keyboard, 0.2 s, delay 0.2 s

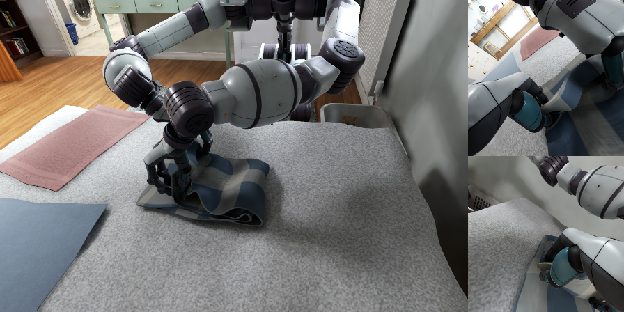R -137 489 641, 15 99 -4, 95 -16 -27, 10, tips 21 43 153, 30 75 155, 6 73 154. L -175 486 480, 14 98 -11, 95 -16 -27, 12, tips 22 -44 152, 30 -76 154, 6 -76 154. Camera 544, -3 63 77, 100 5 0

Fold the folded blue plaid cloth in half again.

R> a2 r1 w1 i1 j4 z11 thumb 0 -1 0 index 0 1 0 L> a3 r1 w1 i1 j4 z13 thumb 0 2 0 index 0 -3 0 middle 0 -3 0
